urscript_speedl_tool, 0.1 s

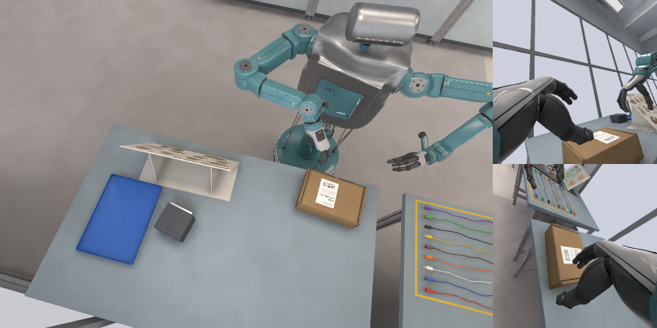R 316 1017 497, 0 100 -1, 47 -1 -88, 70, tips 15 4 125, 21 89 125, 4 89 126. L 610 992 435, -92 39 -8, 28 77 57, 69, tips 15 -5 124, 22 -89 125, 4 -89 125. Base. Camera 2056, 3 92 40, 100 -3 0

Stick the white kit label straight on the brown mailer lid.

speedl(in_tool([-0.011, -0.029, -0.012, 0.00, 0.00, 0.00]), a=5) # right
rq_move(70) # right
set_thumb([0.000, 0.000, 0.000]) # right
set_index([0.000, 0.000, 0.000]) # right
set_middle([0.000, 0.000, 0.000]) # right
speedl(in_tool([0.000, 0.000, 0.000, 0.00, 0.00, 0.00]), a=5) # left
rq_move(70) # left
set_thumb([0.000, 0.000, 0.000]) # left
set_index([0.000, 0.000, 0.000]) # left
set_middle([0.000, 0.000, 0.000]) # left
set_base([0.000, 0.000, 0.00])
